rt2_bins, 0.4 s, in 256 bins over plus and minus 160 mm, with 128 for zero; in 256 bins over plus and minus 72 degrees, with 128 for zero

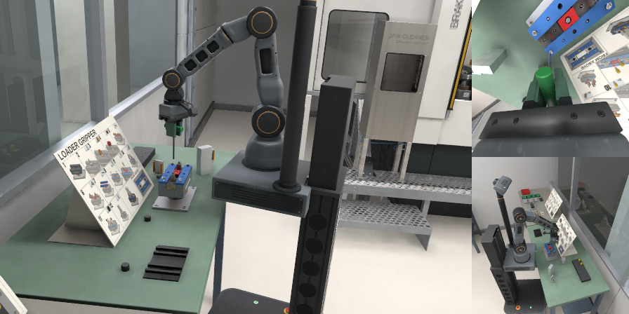R 369 93 1082, 0 0 -100, 26 97 0, 17. Base. Camera -263 1348 1516, 28 -89 -34, -94 -32 6

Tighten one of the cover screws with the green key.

0 130 129 118 128 128 128 255 128 128 128
